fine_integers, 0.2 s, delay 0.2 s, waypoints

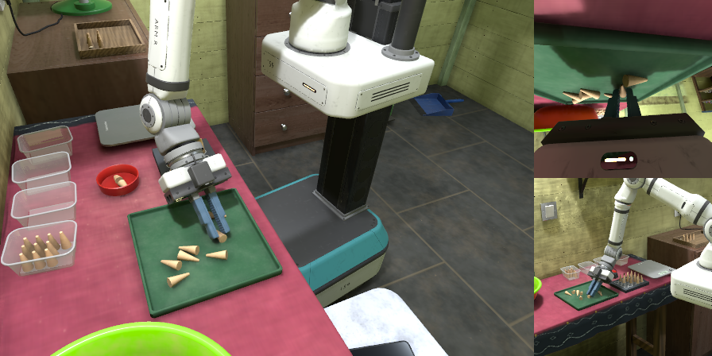R 510 300 22, -4 74 -67, -100 -5 0, 12. Base. Camera 715 721 506, -46 -64 -62, -83 56 4
50995,30036,2175,-17794,16875,7832,1173,0,0,0

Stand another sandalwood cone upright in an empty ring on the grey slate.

50969,29912,3656,-17648,17008,7923,904,-11,-2,2
